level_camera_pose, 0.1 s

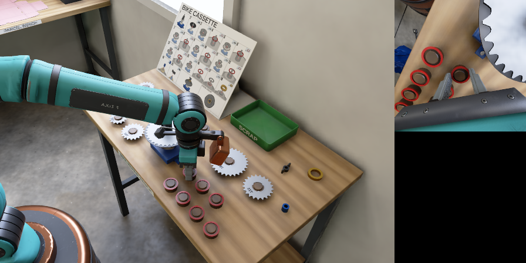R -20 761 637, 0 100 0, 4 0 100, 41. Base. Camera 789, 0 69 73, 100 0 0
R495690409500600500504500600041 B500500500

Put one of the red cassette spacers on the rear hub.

R495690409500600500504500600031
